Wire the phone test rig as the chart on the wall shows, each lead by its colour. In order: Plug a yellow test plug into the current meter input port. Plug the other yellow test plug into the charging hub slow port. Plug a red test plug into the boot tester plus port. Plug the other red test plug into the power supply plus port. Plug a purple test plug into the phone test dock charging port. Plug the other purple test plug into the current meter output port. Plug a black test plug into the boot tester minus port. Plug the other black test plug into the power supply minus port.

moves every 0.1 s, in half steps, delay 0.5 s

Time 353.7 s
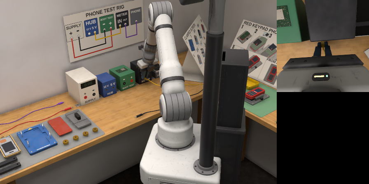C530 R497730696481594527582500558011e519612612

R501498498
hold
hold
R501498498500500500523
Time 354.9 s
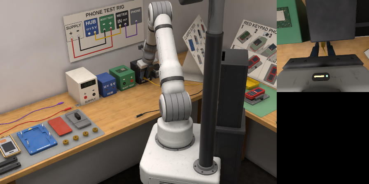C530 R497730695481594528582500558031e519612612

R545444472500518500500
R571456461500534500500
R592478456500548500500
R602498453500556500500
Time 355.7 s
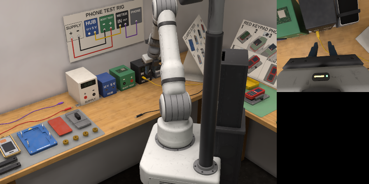C530 R508719688486594531590500543034e523603602

R608502451500560500500
R610502463498560499500
R614502486498558499500
R618502513498554499500
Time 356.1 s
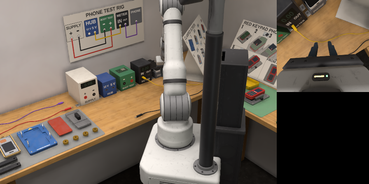C530 R530720678500594535600500502034e529597595

R618502538501550498500
R617500553501548498500
R615500561501546498500
R610498570501538498500
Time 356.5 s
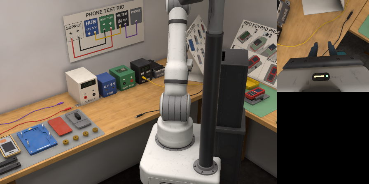C530 R553720670514594531592500460034e535595590

R600500580500524500500
R590500591500512500500
R584500597
R575504592
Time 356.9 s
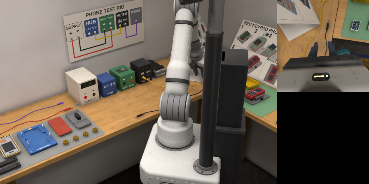C530 R577720677524594525572500430034e544600597

R566516585501500498500
R549530562
R525540534
R505534512
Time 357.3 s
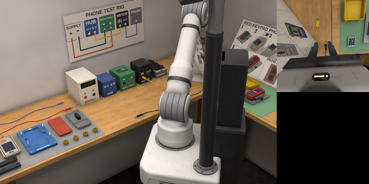C530 R598720694527594520560500420034e554611608

R499518502
hold
hold
hold
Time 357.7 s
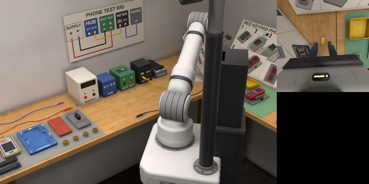C530 R610724708528594520559500419034e561627619

R499516502
R500534500500502500500
R500550500
R498550499
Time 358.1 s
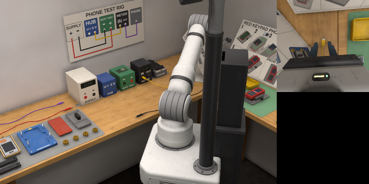C530 R611728709528594521559500420034e562630621

R498542499
R500528500500502500500
hold
R500504500
hold
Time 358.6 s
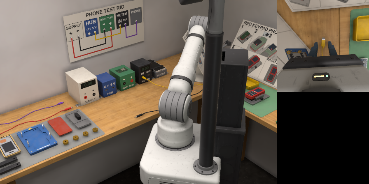C530 R611734709528594520559500419034e563633622

hold
R500498500500500500466
hold
hold
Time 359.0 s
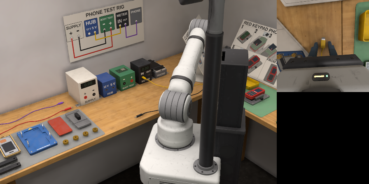C530 R611741709528594520558500419034e564637624

R500500500
hold
hold
R500496500
R495478497499500502500
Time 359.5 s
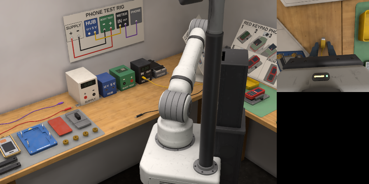C530 R611740709528594520558500419025e563637624

R490454493497500501500
R484426487495500502500
R476414478489498503500
R459426453489498503500
R442452426492498502500
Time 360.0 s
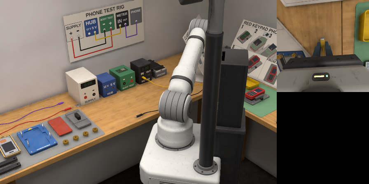C530 R611740709528594520558500419015e563637624

R430476406494496503500
R422492400494494503500
R410500409494486503500
R399502421494476503500
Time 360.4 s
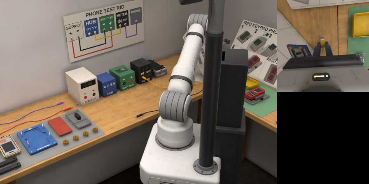C530 R607727706527595517558498419015e561628620

R388502434494468503500
R383502442496464503500
R381500446496462503500
R380500449496460503500
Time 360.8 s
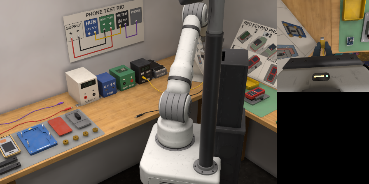C530 R594720689525596513561495421015e553612609

R377500459498458504500
R372500473500456504500
R370500481500454504500
R370500485500452504500
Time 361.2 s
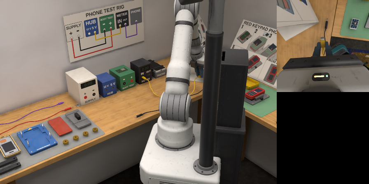C530 R571721675521597515576494435015e543601599

R369500487500452504500
R369500487500452504500
R369500487503452504500
R369500487503452504500
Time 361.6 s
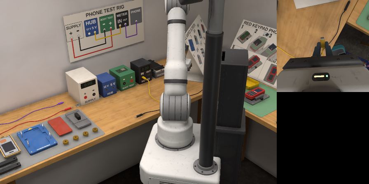C530 R546721666514597519592494460015e533596592

R367500486502452505500
R366500488503452506500
R366500488505452507500
R369500487506454506500
